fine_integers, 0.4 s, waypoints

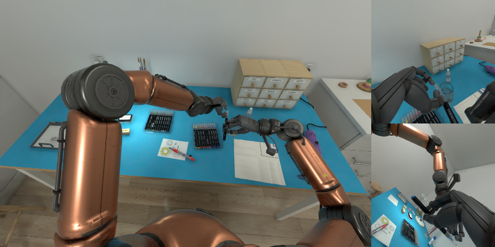R 453 -123 971, 12 75 -65, 9 65 76, 6, tips 13 29 104, 20 48 105, 6 48 105, -8 36 47. L 549 -131 972, -5 -67 -74, -99 13 -5, 8, tips 14 -25 90, 15 -55 92, 5 -37 56, -9 -35 50. Camera 58 6 1458, 65 5 -76, 8 -100 0
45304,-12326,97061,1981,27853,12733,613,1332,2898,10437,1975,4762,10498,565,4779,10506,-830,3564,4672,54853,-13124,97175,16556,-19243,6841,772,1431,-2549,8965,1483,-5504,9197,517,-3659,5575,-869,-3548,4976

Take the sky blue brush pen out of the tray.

45381,-12349,97077,1998,27842,12729,0,1395,3850,10131,1906,4286,10301,469,4303,10250,-827,3521,4705,54769,-13130,97152,16550,-19251,6833,614,1423,-2542,8966,1483,-5201,9061,515,-3660,5564,-868,-3556,4978
